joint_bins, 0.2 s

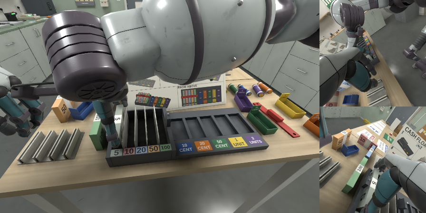R joints 145 24 -94 131 68 -94 105, 573 76 83, 3 -3 -100, 100 1 3, 119, tips 21 -18 148, 30 138 149, 6 135 151. L joints 116 78 -55 126 126 -81 -37, 502 263 153, 0 0 -100, 0 100 0, 12, tips 21 -42 153, 30 -74 155, 6 -74 155. Torso joints 268. Base. Head -7 39. Camera 267 -10 368, 78 -9 -62, -12 -99 0

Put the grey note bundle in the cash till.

128 128 128 128 127 128 128 255 129 125 128 129 134 126 127 130 128 128 128 128 128 128 128 128 27 128 128 128 128 128 128 128 128 128 128 128 128 128 128 128
